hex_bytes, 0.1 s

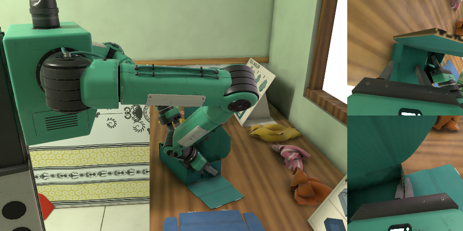R 139 647 1023, 68 69 24, 33 0 -94, 2. L 15 590 1200, 41 86 -32, 41 -48 -78, 60. Base. Camera 674, -1 38 93, 100 1 0

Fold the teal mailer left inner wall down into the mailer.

800800800800800800FFF7F38048549038468397A6800800800
